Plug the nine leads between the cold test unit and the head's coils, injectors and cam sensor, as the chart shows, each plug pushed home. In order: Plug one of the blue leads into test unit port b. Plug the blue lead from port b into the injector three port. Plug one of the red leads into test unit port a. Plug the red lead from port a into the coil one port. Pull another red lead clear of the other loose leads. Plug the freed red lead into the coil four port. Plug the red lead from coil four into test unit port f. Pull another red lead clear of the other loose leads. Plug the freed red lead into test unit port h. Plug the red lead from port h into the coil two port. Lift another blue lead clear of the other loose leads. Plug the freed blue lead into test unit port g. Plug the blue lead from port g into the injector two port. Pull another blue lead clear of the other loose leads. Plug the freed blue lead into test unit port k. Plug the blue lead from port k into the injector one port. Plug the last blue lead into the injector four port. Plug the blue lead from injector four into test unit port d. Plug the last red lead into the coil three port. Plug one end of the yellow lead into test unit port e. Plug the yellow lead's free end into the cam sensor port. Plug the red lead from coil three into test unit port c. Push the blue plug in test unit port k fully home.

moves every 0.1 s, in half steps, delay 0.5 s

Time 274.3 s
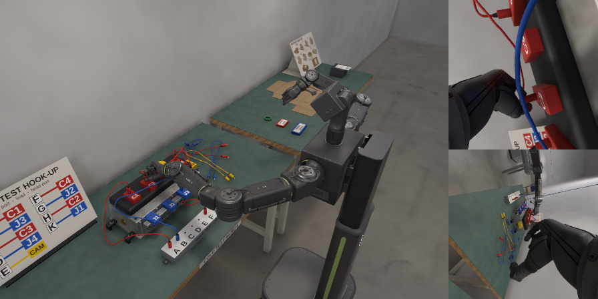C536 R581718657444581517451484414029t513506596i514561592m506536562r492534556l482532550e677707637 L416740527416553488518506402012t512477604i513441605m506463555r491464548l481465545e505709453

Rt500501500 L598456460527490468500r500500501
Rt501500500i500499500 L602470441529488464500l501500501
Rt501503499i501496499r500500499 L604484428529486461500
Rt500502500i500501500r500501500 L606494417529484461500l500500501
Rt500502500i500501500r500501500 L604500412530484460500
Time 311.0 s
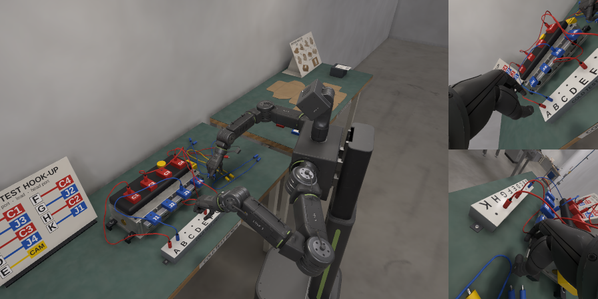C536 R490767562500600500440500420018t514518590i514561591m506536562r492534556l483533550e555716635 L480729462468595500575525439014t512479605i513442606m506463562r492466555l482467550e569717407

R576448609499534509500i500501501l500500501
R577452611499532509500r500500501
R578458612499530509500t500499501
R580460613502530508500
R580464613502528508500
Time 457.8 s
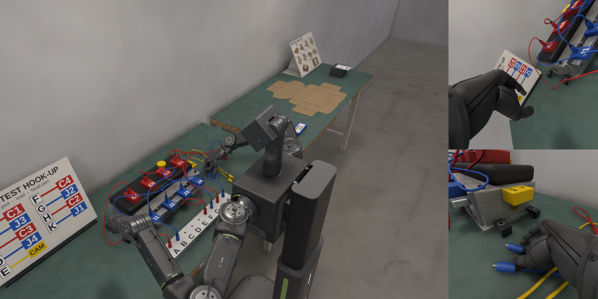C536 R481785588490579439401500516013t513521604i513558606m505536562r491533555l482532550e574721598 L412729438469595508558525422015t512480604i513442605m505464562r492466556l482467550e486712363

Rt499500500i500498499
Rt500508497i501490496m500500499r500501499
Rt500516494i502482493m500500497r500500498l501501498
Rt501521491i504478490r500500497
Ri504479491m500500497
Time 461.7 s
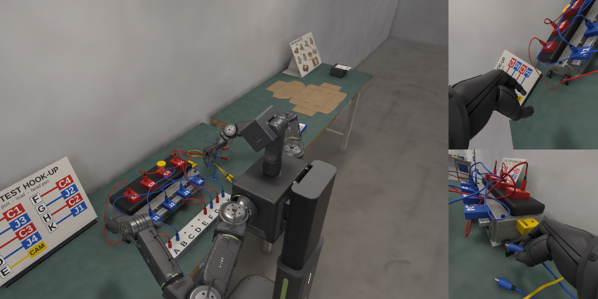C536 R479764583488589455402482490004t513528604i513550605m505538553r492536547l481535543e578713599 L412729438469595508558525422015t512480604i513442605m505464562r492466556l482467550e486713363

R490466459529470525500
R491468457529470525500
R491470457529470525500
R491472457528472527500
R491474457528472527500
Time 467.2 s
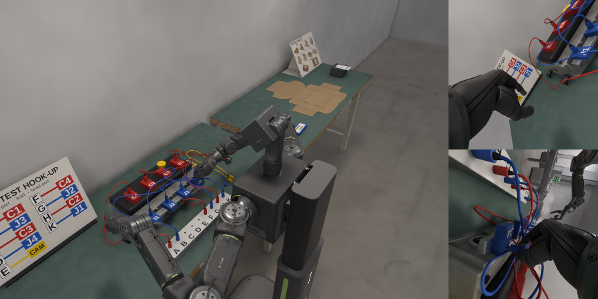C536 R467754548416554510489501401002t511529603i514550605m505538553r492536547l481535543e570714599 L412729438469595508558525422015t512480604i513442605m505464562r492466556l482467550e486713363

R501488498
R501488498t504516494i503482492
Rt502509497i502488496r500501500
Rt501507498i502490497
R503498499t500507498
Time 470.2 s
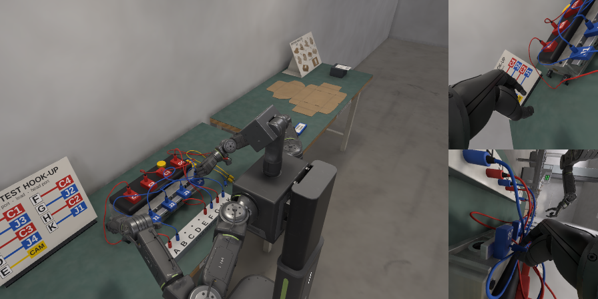C536 R467755549418558504488490401002t512529603i513550605m505538553r492536547l482535543e571717599 L412729438469595508558525422015t512480604i513442605m505464562r492466556l482467550e486712363

R501494503
hold
Rt503516494i503482492
Rt501509497i502488496
R502498501t500507498i501491497
hold
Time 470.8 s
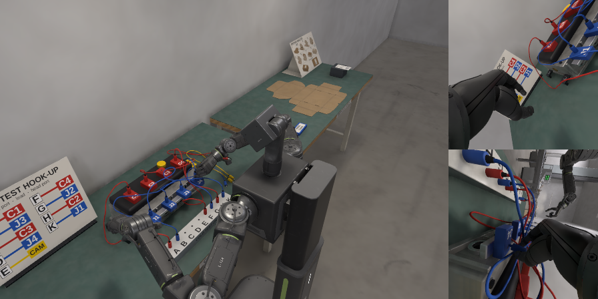C536 R467754549419558504488490401002t513529604i513550605m505538553r492536547l482535543e571717599 L412729438469595508558525422015t512480604i513442605m505464562r492466556l482467550e486713363

hold
hold
R501496498506500499500
R500494500511500497500
R500492500515500498500
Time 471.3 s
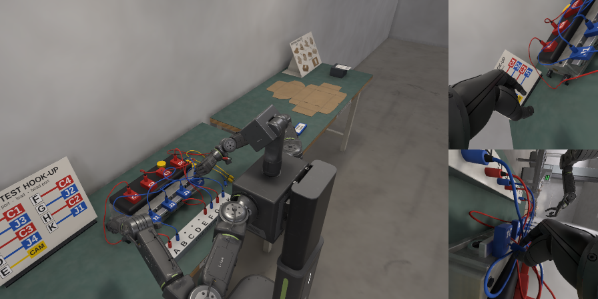C536 R467754549419558504488490401003t515528604i513550605m505538553r492536547l482535543e571717599 L412729438469595508558525422015t512480604i513442605m505464562r492466556l482467550e486713363

R499494502515500498500
hold
hold
hold
hold
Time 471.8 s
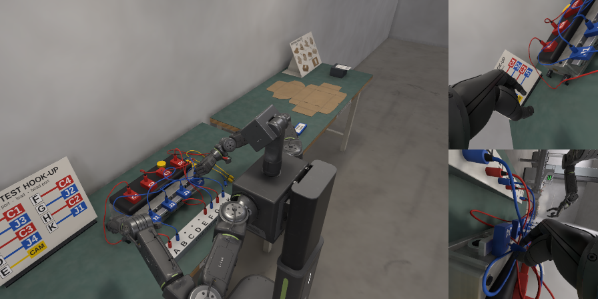C536 R467754549419559507488495401004t515528604i513550605m505538553r492536547l482535543e570715599 L412729438469595508558525422015t512480604i513442605m505464562r492466556l482467550e486713363

R503502499
R504504500
R504508500
R504508500
R503508499t499509498
R503506499
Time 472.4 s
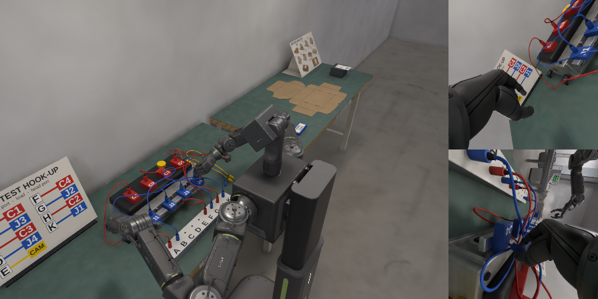C536 R466753550420559509488500401004t515528604i513550605m505538553r492536547l482535543e569713599 L412729438469595508558525422015t512480604i513442605m505464562r492466556l482467550e486713363

R502506497e497496501
R502508497t500510496i502489496e493494500
Rt501512495i502487495e497498501
Rt502514495i503485494
Rt503516494i503483493
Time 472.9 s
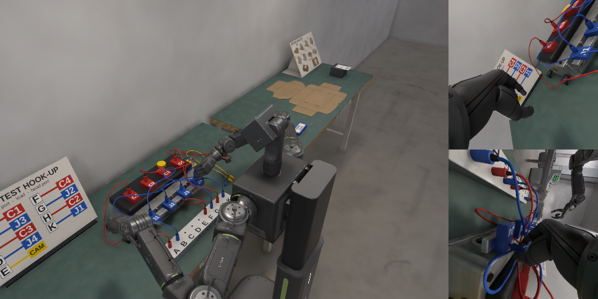C536 R467755550420559509488499401004t514528604i513550605m505538553r492536547l482535543e569714599 L412729438469595508558525422015t512480604i513442605m505464562r492466556l482467550e486713363

Rt503518493i504481492
Rt503520492i504479490
hold
R503504499t503525489i505474487
R502508497t503526488i505473486
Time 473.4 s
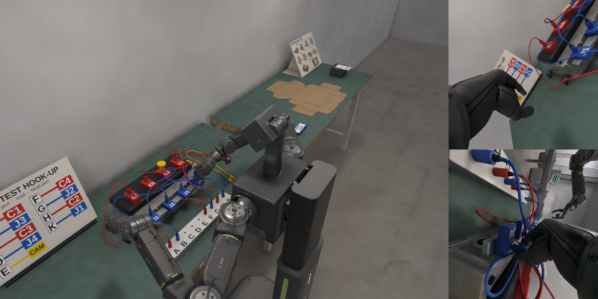C536 R467755549419559509488499401003t512528604i513550605m505538553r492536547l482535543e569713599 L412729438469595508558525422015t512480604i513442605m505464562r492466556l482467550e486713363

R502510497
R502512497498500499500t504526488
R501512498
R500512500t506526488i505472485
R500512500
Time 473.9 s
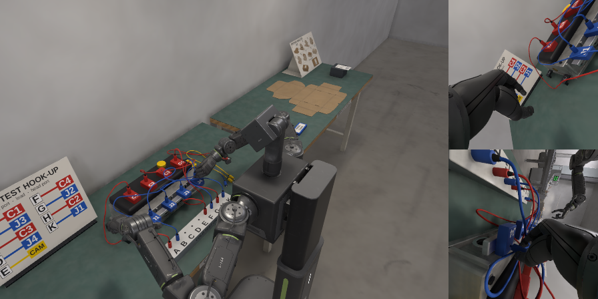C536 R467755549419559509488499401002t512529604i513549605m505538553r492536547l482535543e569713599 L412729438469595508558525422015t512480604i513442605m505464562r492466556l482467550e486713363

R500512500498500499500
R501512498
R503512499
hold
R503512502
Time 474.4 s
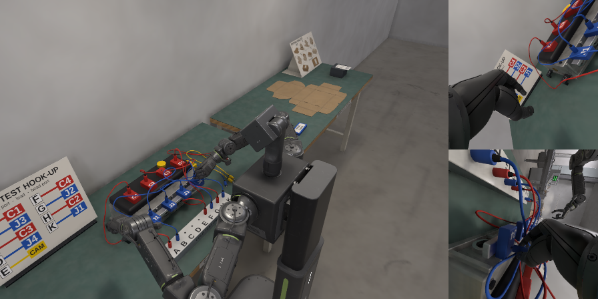C536 R467756548419558509488499401001t508530603i514550605m505538553r492536547l482535543e568714599 L412729438469595508558525422015t512480604i513442605m505464562r492466556l482467550e486712363

R501512503
R501514503
hold
R499514502498500499500
hold
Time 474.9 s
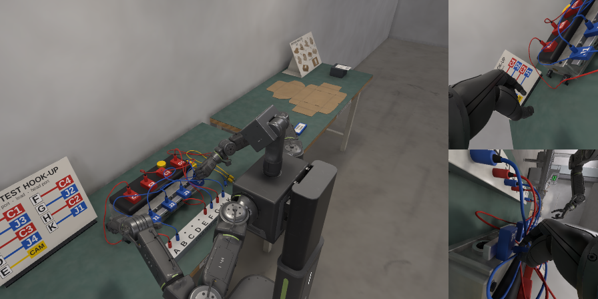C536 R467757548419558508488498401001t507530603i513549605m505538553r492536547l482535543e568714599 L412729438469595508558525422015t512480604i513442605m505464562r492466556l482467550e486712363

hold
hold
hold
R500512504
hold
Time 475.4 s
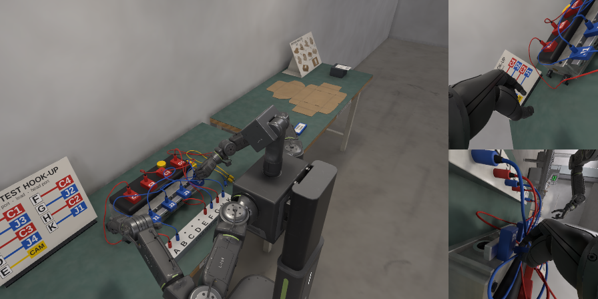C536 R467757548419558508488497401001t505530602i513549605m505538553r492536547l482535543e568715599 L412729438469595508558525422015t512480604i513442605m505464562r492466556l482467550e486712363

hold
R501512506
R502512508
R501514510
R503514511
R502514513
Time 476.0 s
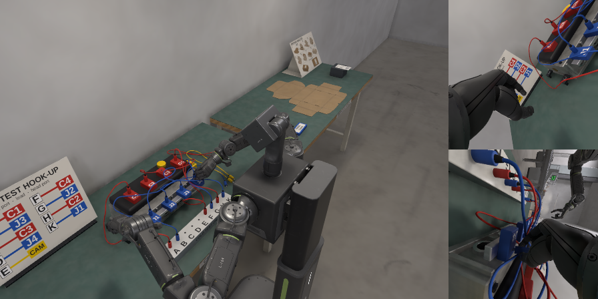C536 R467757548419558508488497401000t505531602i513549605m505538553r492536547l482535543e568715599 L412729438469595508558525422015t512480604i513442605m505464562r492466556l482467550e486713363

R499514513
R497514512501500498500
hold
R499516509
hold
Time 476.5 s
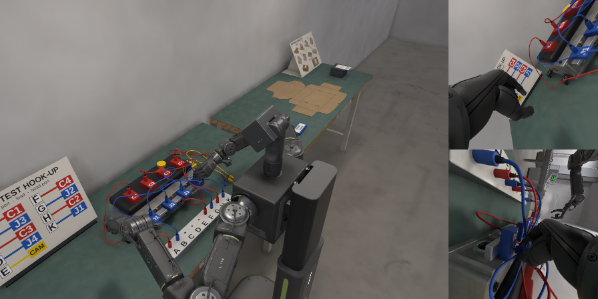C536 R467757548419558508488497401000t504532602i513550605m505538553r492536547l482535543e569715599 L412729437469595508558525422015t512480604i513442605m505464562r492466556l482467550e486713363

hold
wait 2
R500510507t511521491i506471486
R500506504t510520492i505472487
R501502503
R502500501t510518493i505473488
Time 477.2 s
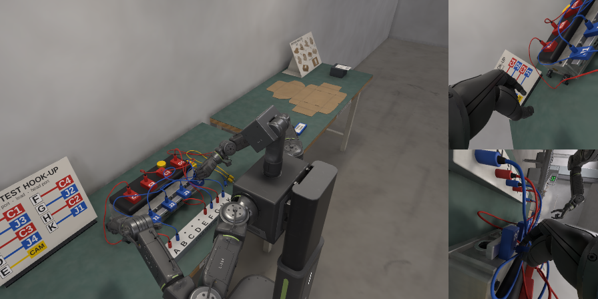C536 R467758548419558507489497401000t504533602i513551606m505538553r492536547l482535543e569716599 L412729437469595508558525422015t512480604i513442605m505464562r492466556l482467550e486712363

R502500501t509512496i503480492m500500502r500499501l500500501
Rt508500500i501494497m500499505r500499503l501498504
Rt507492502i500504499m500497507r500498507
Rt507491502i500506500m500499507l500499503
Rt505492501i500506500
Rt502496500m500501503r500500502l500500501
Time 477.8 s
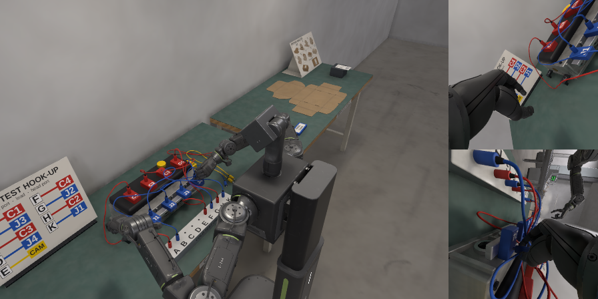C536 R467757548419558508488497401000t505532602i513551606m505538553r492536547l481535543e569715599 L412729438469595508558525422015t512480604i513442605m505464562r492466556l482467550e486713363

Rt500499500i500501500l500500501
R503498499l500500501
R501492498502500501500l501499502
R501486498503500499500
R501482498504500500500l500500501e493480500
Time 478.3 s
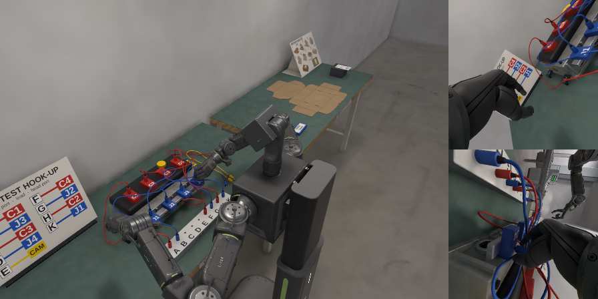C536 R467758549419559508488497401012t513522604i513557605m506536561r492534554l482534547e569715599 L412729438469595508558525422015t512480604i513442605m505464562r492466556l482467550e486713363

R501480498504500500500l500500501
hold
hold
R503496499
Rt500503500i500498500
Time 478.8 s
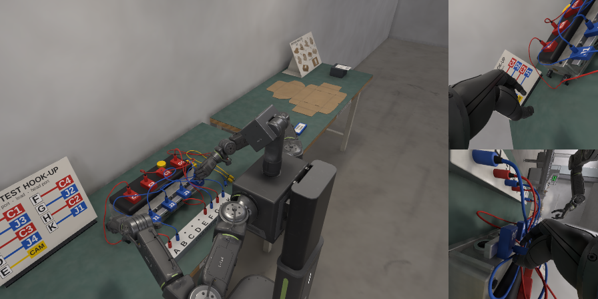C536 R467756548420559509488498401013t513521604i513557605m506537562r492534555l482533550e569714599 L412729438469595508558525422015t512480604i513442605m505464562r492466556l482467550e486713363

Rt500505500i500496500
hold
Rt500504500i500496500
Rt499504500i500496500
Rt499504500i500496500
Rt499499500i500495500
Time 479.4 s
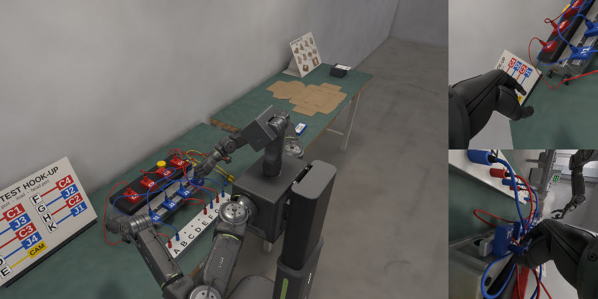C536 R467754548419559509488500401012t513522604i513557605m506537562r492534555l482533550e569712599 L412729438469595508558525422015t512480604i513442605m505464562r492466556l482467550e486713363

Rt501507498i501493498m500500499l500500499
Rt502516494i503485494m500500497r500500498l500500498
Rt503524490i504480490
Rm500500497r500500498l501500498
Ri503480491m500500497r500500498l501501498
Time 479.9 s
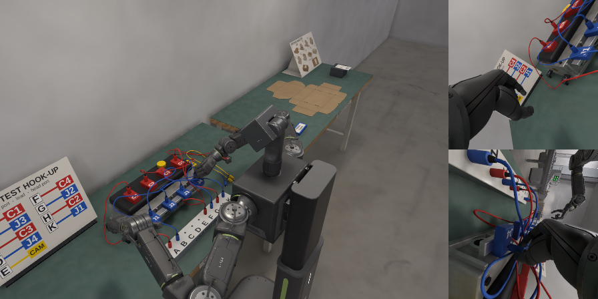C536 R467754548419558509488500401004t512527605i513552606m506537562r492534555l482533550e569712599 L412729438469595508558525422015t512480604i513442605m505464562r492466556l482467550e486713363

Rr500500498
Rt503522491m500500497r500500498l500500498
hold
Ri502479490m500500498r500500498l500500498
Rm500500498r499500498
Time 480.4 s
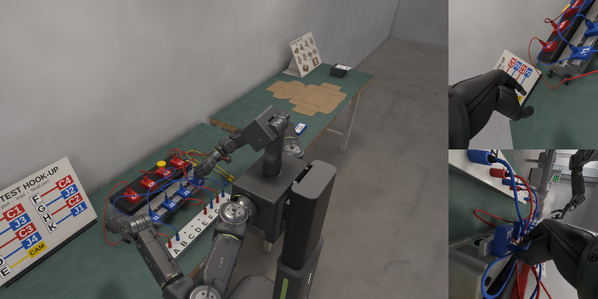C536 R467754548419558509488500401002t513529604i513549605m506537559r492534553l482533548e569712599 L412729438469595508558525422015t512480604i513442605m505464562r492466556l482467550e486713363

hold
Rm500501498r500501498l500501499
R502502501t504526488i505475487l500501499
R501504503t504527487i505474486l500501499
R501508506498500499500i505473486r500501499l500501499
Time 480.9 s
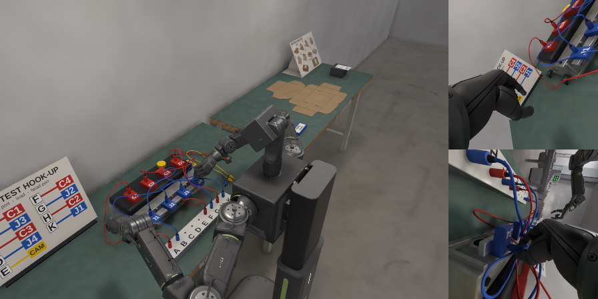C536 R467754548419558509488500401001t513529604i514550605m506537555r492534550l482533545e569712599 L412729438469595508558525422015t512480604i513442605m505464562r492466556l482467550e486713363

R501510506497500501500t505527487
R500512504
R500514504
R500514504498500499500
hold
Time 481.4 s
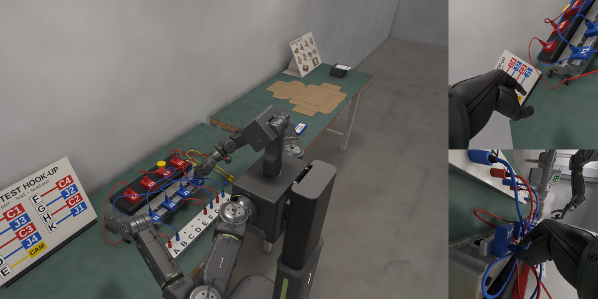C536 R467754548419558509488500401002t512529604i513550605m506538553r492535548l482535543e569712599 L412729438469595508558525422015t512480604i513442605m505464562r492466556l482467550e486713363

R502512504
R502512504
R503514507
R502514508
R501514510
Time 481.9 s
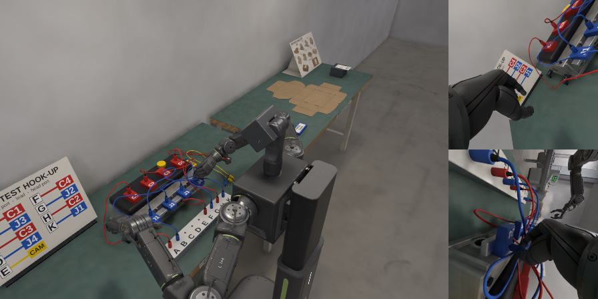C536 R467755549419558508489498401001t511530604i513550605m506538553r492536547l482535543e569713599 L412729438469595508558525422015t512480604i513442605m505464562r492466556l482467550e486713363

R499514509498500499500t505527487
hold
R500510504
hold
hold
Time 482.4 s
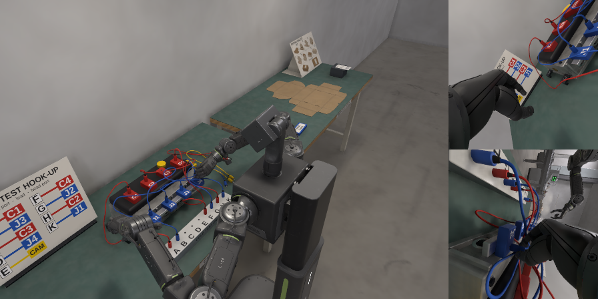C536 R467756549419558508489498401001t512530604i513550605m506538553r492536547l482535543e569714599 L412729438469595508558525422015t512480604i513442605m505464562r492466556l482467550e486713363

R500510504
hold
hold
R501506503t505523489i505474487
R502504501t503511496i502486494m500500503r500499502l500500502
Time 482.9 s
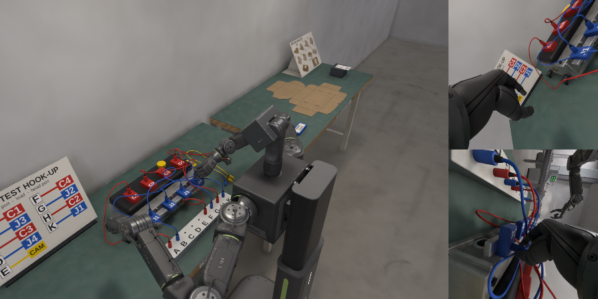C536 R467756549419558507489497401001t511531603i513551605m506538553r492536547l482535543e569715599 L412729438469595508558525422015t512480604i513442605m505464562r492466556l482467550e486713363

R500500500500500500500t502495500i500501499m500498506r500498506l501499504
R501498498t502490501i500507500m500499505r500498507l501498506
Rt502489501i500507500m499499506
R506494499i500506500r500500503l500499502
R518482497t500497500i500502500l500500501
R535470496l500500501
R545458495
R550454496497500498500
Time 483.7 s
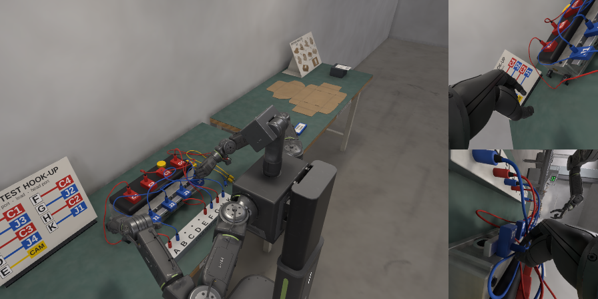C536 R467756549419558507489497401006t512527604i513554605m506536558r492534553l482534547e569715599 L412729438469595508558525422015t512480604i513442605m505464562r492466556l482467550e486713363

R547458501486506489500
R542466505478510479500
R536476513470514472500
R532486520468516468500
R529492525466518467500
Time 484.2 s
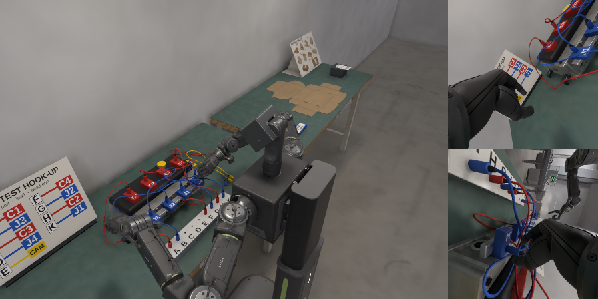C536 R471752549419558507489497401015t513520604i513559605m505536562r492534555l482533550e574713599 L412729438469595508558525422015t512480604i513442605m505464562r492466556l482467550e486713363

R529498530467518466500
R527502533467518466500
R526508535467520466500e521496497
R524512536469520467500e518496497
R525514539469520467500e517496496
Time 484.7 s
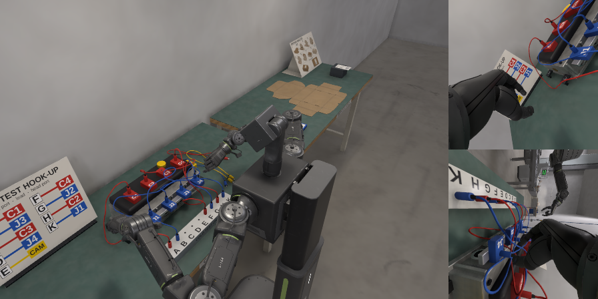C536 R479746550428569504480484403015t513520604i513559605m505536562r492534555l482533550e582711598 L412729438469595508558525422015t512480604i513442605m505464562r492466556l482467550e486713363

R524516541470520465500
R523520543470520465500
R521524542470520465500
R521526542472522466500
R521526542472522466500
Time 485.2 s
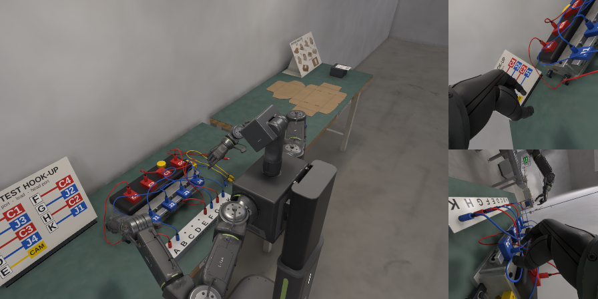C536 R486748557448585493460468414015t513520604i513559605m505536562r492534555l482533550e588710597 L412729438469595508558525422015t512480604i513442605m505464562r492466556l482467550e486713363

R520528543473522464500
R519530542473522464500
R518532539473522464500
R518534539473522464500
R517536537473522464500
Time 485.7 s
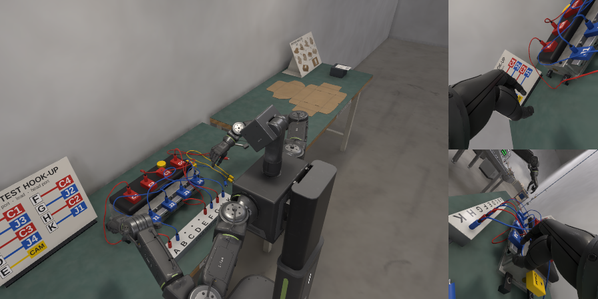C536 R490752564466592481442463427015t513520604i513559605m505536562r492534555l482533550e590711596 L412729438469595508558525422015t512480604i513442605m505464562r492466556l482467550e486713363

R517538537476522464500
R516540536476524464500
R515542533477524465500e485500505
R514544527476524464500
R512544522477524465500
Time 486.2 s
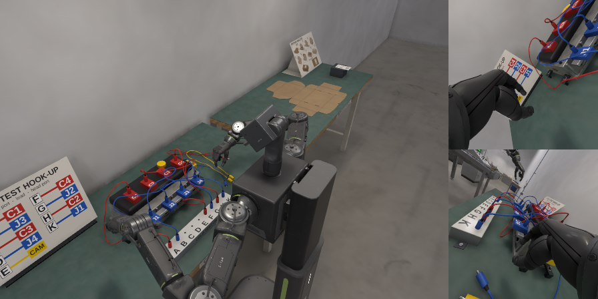C536 R495759573487592464422468447015t513520604i513559605m505536562r492534555l482533550e589713596 L412729438469595508558525422015t512480604i513442605m505464562r492466556l482467550e486713363

R510544518478526463500
R510544511479524466500
R508542503482522468500
R506530499488516478500
hold
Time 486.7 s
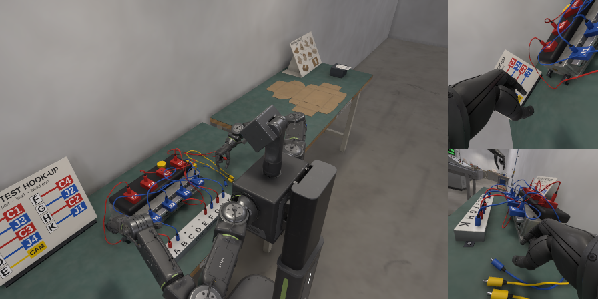C536 R498767579503585448408482466015t513520604i513559605m505536562r492534555l482533550e586714597 L412729438469595508558525422015t512480604i513442605m505464562r492466556l482467550e486713363

R503506499
hold
R503500499500500500500
hold
R503502492
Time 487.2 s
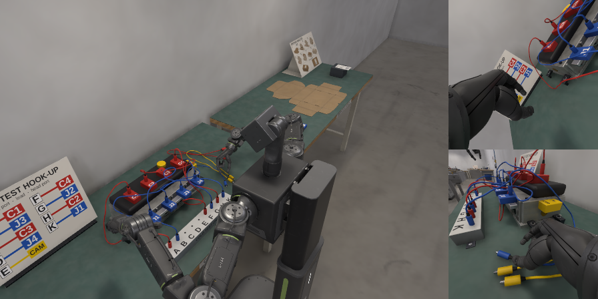C536 R500775581511576437402498481015t513520604i513559605m505536562r492534555l482533550e584715598 L412729438469595508558525422015t512480604i513442605m505464562r492466556l482467550e486713363

R504508479503500502500
R505518465506500501500
R506526457508502503500
R505530461508502503500
R505530470
R504526482
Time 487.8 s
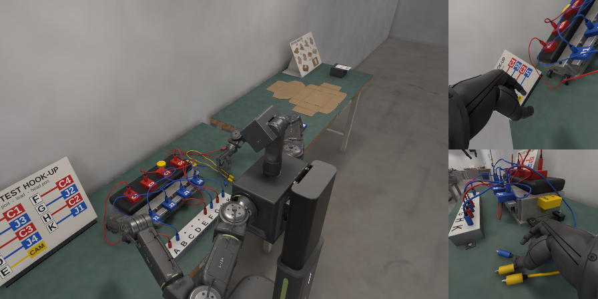C536 R500776579512576436402500482015t513520604i513559605m505536562r492534555l482533550e584715598 L412729438469595508558525422015t512480604i513442605m505464562r492466556l482467550e486713363

R505522489
R506516494
R505512496
R507512497
R505512496
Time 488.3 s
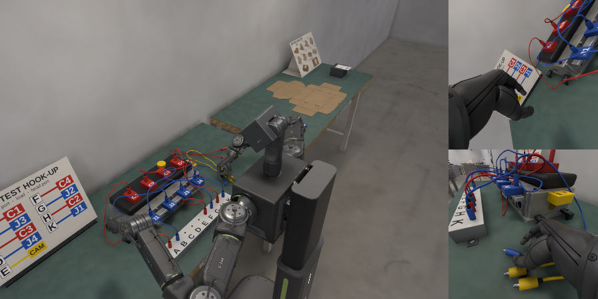C536 R501782573510579439401500483015t513520604i513559605m505536562r492534555l482533550e585716597 L412729438469595508558525422015t512480604i513442605m505464562r492466556l482467550e486713363

R505510496
hold
Rt499504499i500496499
Rt500512498i501489498m500500498r500500498l500500498
Rt500519495i502481495m501500497
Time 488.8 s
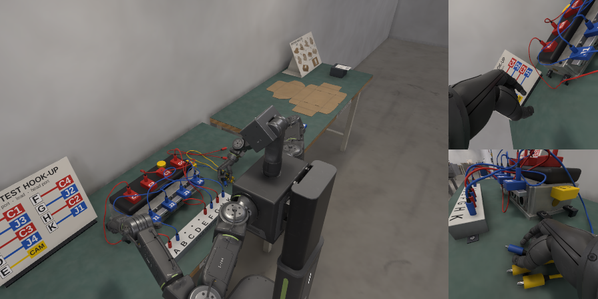C536 R501785572510579439401499483015t513520604i513559605m505536562r492534555l482533550e585718597 L412729438469595508558525422015t512480604i513442605m505464562r492466556l482467550e486713363

Rt500519494i502482494r500500497
Rt500516494i502485494m500500497l501500498
Ri502485494r500500498
Ri502484494m500500497r500500498l500500498
Rr500500498l500500498
hold
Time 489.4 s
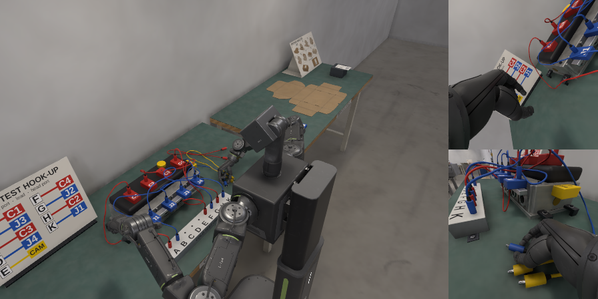C536 R502786571510579439401499483002t515529603i514551604m505536559r492534554l482533548e585718597 L412729438469595508558525422015t512480604i513442605m505464562r492466556l482467550e486713363

R503500502t501516494i503484494m500500498r500500498l500500498
R503490502
R503474499
R503454499t500514495i502485494m500501499r499501499l500501499
R501442498t500507498i501491497m500501499
R501442498i501492498m500501499r500501499e513478498
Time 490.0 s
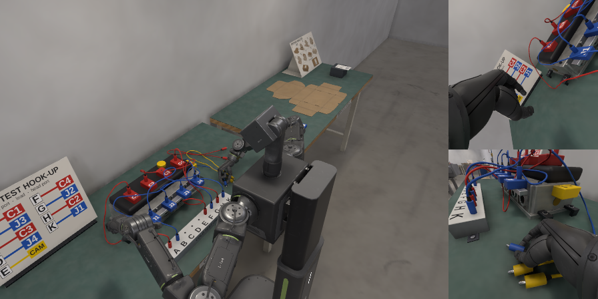C536 R502786571510579439401499483001t514529603i513550604m506536556r492533550l482533545e585718597 L412729438469595508558525422015t512480604i513442605m505464562r492466556l482467550e486713363

R500450500t500509498i501490497m500501499r500501499l500501499e507476500
R503466499t501512497i502488496e503486499
Rt500507498i501493498r500501499
hold
Rr500501499
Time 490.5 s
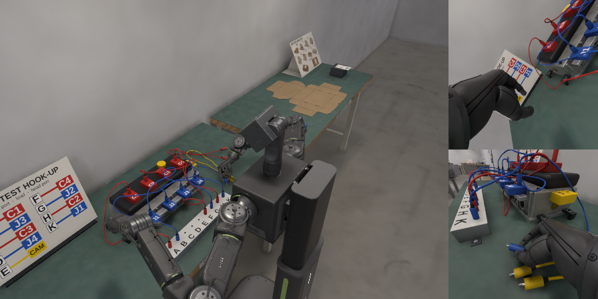C536 R502780571510579439401500483002t514529603i513550604m506537553r492534548l482534543e587716597 L412729438469595508558525422015t512480604i513442605m505464562r492466556l482467550e486713363

Rt500508498i501491497
hold
R504488505502498501500
R511470516504494505500
R520444529507488511500
